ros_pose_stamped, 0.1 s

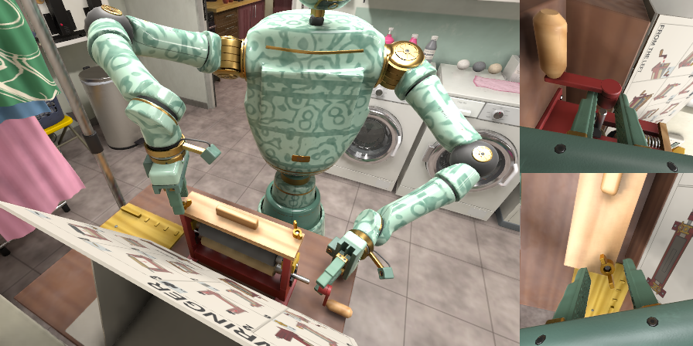R 489 -270 210, -1 1 -100, 99 16 -1, 41. L 572 42 78, 76 -64 -5, 5 -2 100, 22. Base. Camera 868 -64 619, -77 -8 -64, -11 99 1
right_pose: {position: {x: 0.4887, y: -0.2697, z: 0.2098}, orientation: {x: -0.647, y: -0.763, z: 0.001, w: 0.005}}
right_gripper: {position: 0.0405}
left_pose: {position: {x: 0.5722, y: 0.0423, z: 0.0778}, orientation: {x: 0.655, y: 0.312, z: 0.285, w: 0.626}}
left_gripper: {position: 0.0217}
base: {forward: 0.0000, left: 0.0000, turn_left: 0.000}

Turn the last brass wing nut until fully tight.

right_pose: {position: {x: 0.4856, y: -0.2797, z: 0.2113}, orientation: {x: -0.633, y: -0.774, z: 0.001, w: 0.005}}
left_pose: {position: {x: 0.5718, y: 0.0423, z: 0.0783}, orientation: {x: 0.655, y: 0.312, z: 0.285, w: 0.626}}
left_gripper: {position: 0.0000}
